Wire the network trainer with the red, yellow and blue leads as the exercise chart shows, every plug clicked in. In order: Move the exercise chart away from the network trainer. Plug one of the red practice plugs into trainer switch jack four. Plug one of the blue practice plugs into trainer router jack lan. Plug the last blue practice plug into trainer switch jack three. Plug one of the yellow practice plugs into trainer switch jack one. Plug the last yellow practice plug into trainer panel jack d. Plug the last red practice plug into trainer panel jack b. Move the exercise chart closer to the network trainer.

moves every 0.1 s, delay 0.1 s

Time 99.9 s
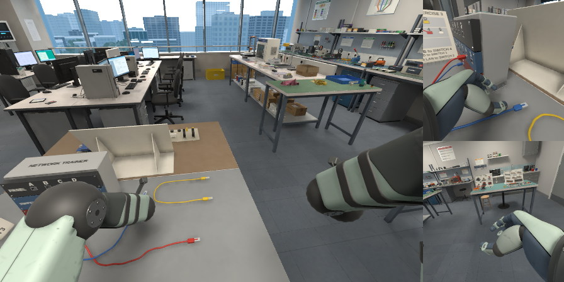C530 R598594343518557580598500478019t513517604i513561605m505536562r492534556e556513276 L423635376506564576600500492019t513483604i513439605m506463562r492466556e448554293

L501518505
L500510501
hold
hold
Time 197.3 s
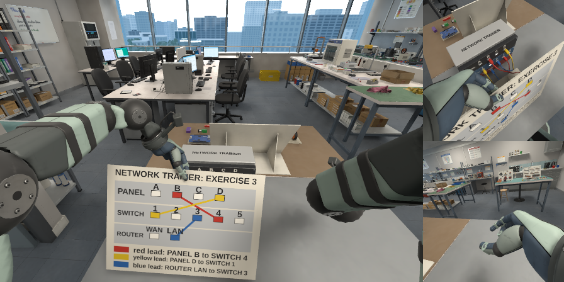C530 R598595343518557580598500478019t513517604i513561605m505536562r492534556e556513276 L484579342542574448483450415000t513468603i516458604m504458603r489460602e445528278

L500523498
L500521498
L501516493502500500500
L500509488505499500500t502474487i500514493m499505497r501505497
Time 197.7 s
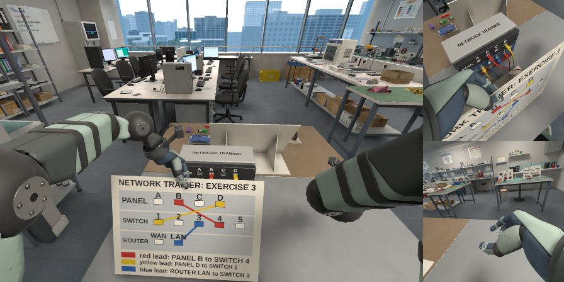C530 R598595343518557580598500478019t513517604i513561605m505536562r492534556e556513276 L483587342542574448483450415000t513468604i516458604m504458603r489459602e448528278

L500503486505499500500
L499502488504500500500e513494492
L499504492i499513494m501503499
hold
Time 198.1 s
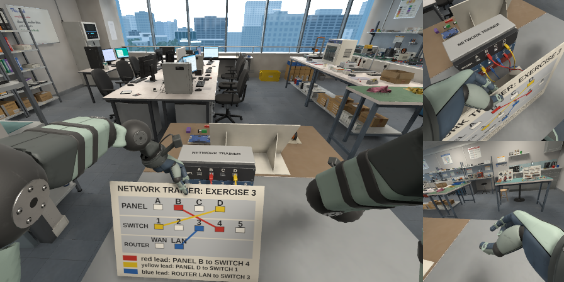C530 R598595343518557580598500478019t513517604i513561605m505536562r492534556e556513277 L483589339543578453483456412000t513468604i517458604m503458603r489459602e453524274

Li499512495
Li497508496m500504498
Li498510495
Lt501476489i500515492
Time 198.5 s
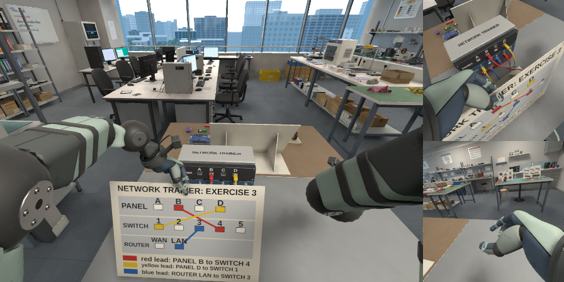C530 R598595343518557580598500478019t513517604i513561605m505536562r492534556e556513276 L483589339543578454483457412000t514468603i516458605m504458603r489459602e454523273

Lt500488496i499508497m500502499r501502499
Lt499500500i498500500m501500500r500500501
L500503496t500500499i498499500m500499500r500499500
L499501497t500500499i499498500r500499500
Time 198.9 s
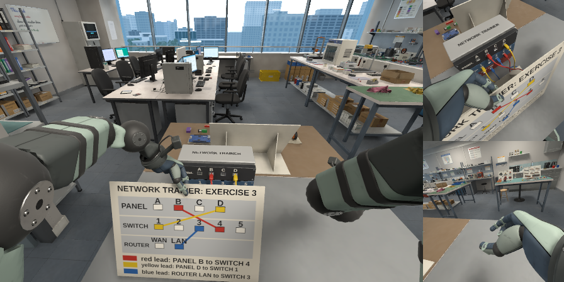C530 R598595343518557580598500478019t513517604i513561605m505536562r492534556e556513276 L483589338542578453483456412000t514469604i517458605m503458603r489459602e454523273

L498498499t500500499m500498500r500498499
Li500498500m500498500r500498500
L495490503t500504500i500494500m500494500r500494500
L490478509t499508501i500489500m500490501r500490500
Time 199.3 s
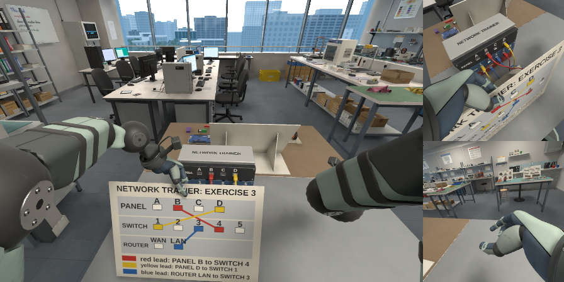C530 R598595343518557580598500478019t513517604i513561605m505536562r492534556e556513276 L483589338542578453483456412003t514471603i516455605m504456603r489457602e454524273

L487464511t499511501i501487501m500487502r500486500
L488453510t499509501i501489501m500489502r500490500
L481453505t500502500i502498500m500497501r500495501
L469462500500501501500t500503500i501498500m500497500r501496500
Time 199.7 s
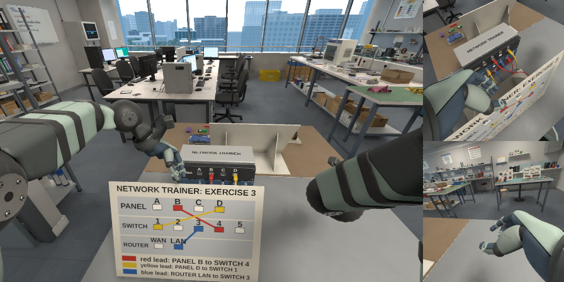C530 R598595343518557580598500478019t513517604i513561605m505536562r492534556e556513276 L479576343542578453483456412025t513480604i516442606m503443605r489444602e444525275

L457476495500500500500t500505500i501495500m500495500r501493500
L449489493500499498500t500509500i500491500m500491500r500490500
L453491490i500492500m500492500r500492500
L466487489t500504500
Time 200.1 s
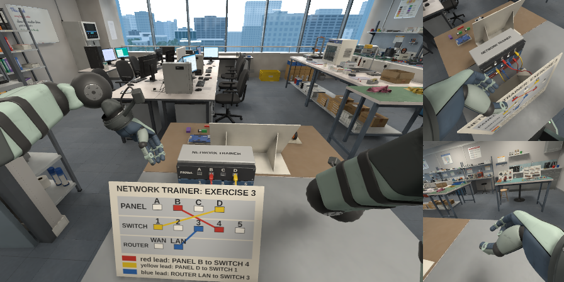C530 R598595343518557580598500478019t513517604i513561605m505536562r492534556e556513276 L463565342543578454484456412036t513485604i518437606m503437605r490437602e430526274

L482486490500501501500
L494492494
hold
hold
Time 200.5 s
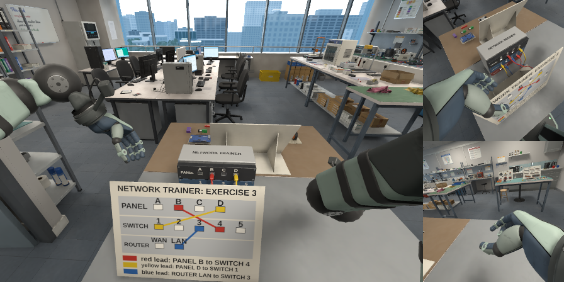C530 R598594343518557580598500478019t513517604i513561605m505536562r492534556e557513276 L453560340542578453483456412044t513489604i518433605m503432605r490432602e424526272

hold
hold
hold
hold
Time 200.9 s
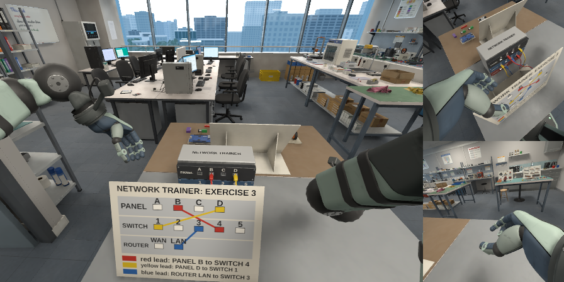C530 R598595343518557580598500478019t513517604i513561605m505536562r492534556e556513276 L453560340542577453483456412044t513489604i518433605m503432605r490432602e424526272

hold
hold
hold
hold
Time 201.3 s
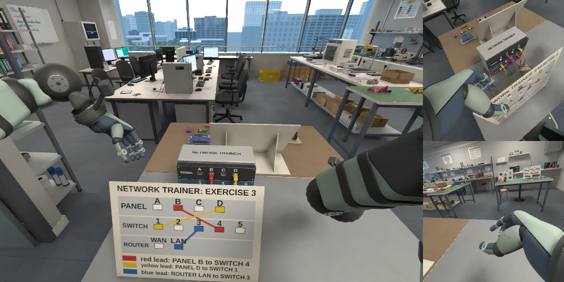C530 R598595343518557580598500478019t513517604i513561605m505536562r492534556e556513276 L453560340542577453483456412044t513489604i518433605m503432605r490432602e424526272

L500500498
hold
hold
hold
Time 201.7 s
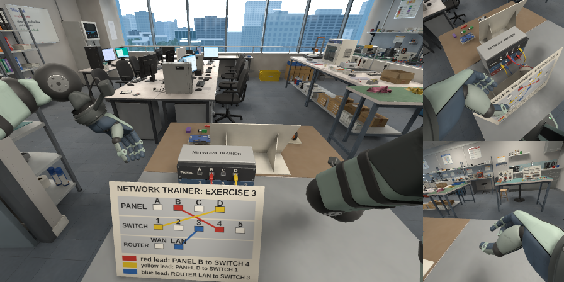C530 R598595343518557580598500478019t513517604i513561605m505536562r492534556e556513276 L453560340542577453483456412044t513489604i518433605m503432605r490432602e424526272

done
